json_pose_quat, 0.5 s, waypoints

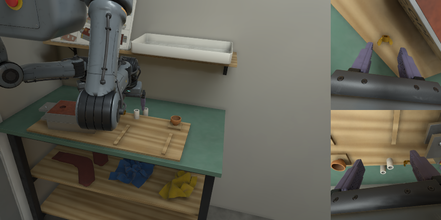R 276 -199 160, 29 6 -95, -19 98 0, 94. L 419 88 63, 3 -1 -100, -69 72 -3, 52. Base. Camera -605 -541 651, 86 18 -47, 24 -97 5
{"right": {"position": [0.276, -0.199, 0.160], "rotation": [0.149, -0.096, 0.984, 0.014], "gripper": 0.094}, "left": {"position": [0.419, 0.088, 0.063], "rotation": [0.013, -0.374, 0.927, -0.010], "gripper": 0.052}, "base": [0.000, 0.000, 0.000]}

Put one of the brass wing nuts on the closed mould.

{"left": {"position": [0.424, 0.084, 0.056], "rotation": [0.000, -0.411, 0.911, 0.002]}}
